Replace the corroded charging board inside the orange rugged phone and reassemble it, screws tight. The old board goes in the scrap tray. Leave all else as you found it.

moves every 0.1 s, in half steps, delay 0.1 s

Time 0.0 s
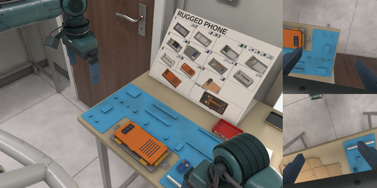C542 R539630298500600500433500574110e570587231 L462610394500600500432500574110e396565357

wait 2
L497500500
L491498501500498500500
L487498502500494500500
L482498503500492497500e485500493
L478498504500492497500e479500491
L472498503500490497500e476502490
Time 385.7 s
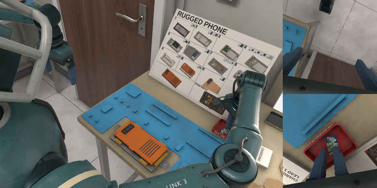C542 R583660379500600500467500594015e548606312 L435630413500600498415501553110e364581434

R477420475500500500540
R472414471500500500540
R472412468498500501540
R473412470498500501540
R476418473500500500540
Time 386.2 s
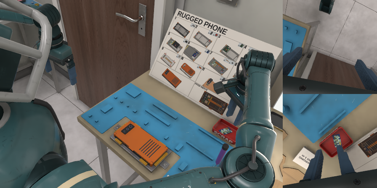C542 R578640373500600500467500594029e550598304 L435630413500600498415501553110e364581434

R478432477500500500540e497458480
R485456483498500501540e494462482
R492480493498500501540
R497496500498500501540
R501500502500500500500
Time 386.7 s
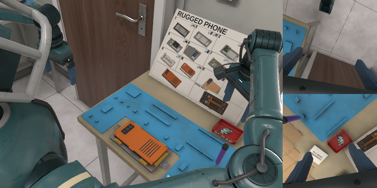C542 R572623367500600500467500594079e549589299 L435630413500600498415501553110e364581434

hold
hold
R500502500
hold
hold
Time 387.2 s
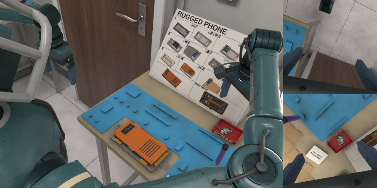C542 R572623368500600500467500594110e549589300 L435630413500600498415501553110e364581434

hold
hold
hold
hold
hold
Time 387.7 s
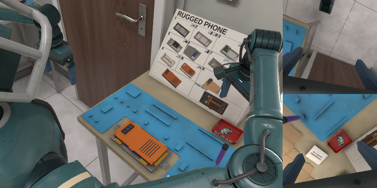C542 R572623368500600500467500594110e549589300 L435630413500600498415501553110e364581434

hold
hold
hold
hold
hold
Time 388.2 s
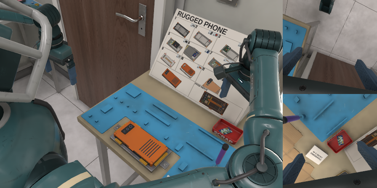C542 R572623368500600500467500594110e549589300 L435630413500600498415501553110e364581434

done
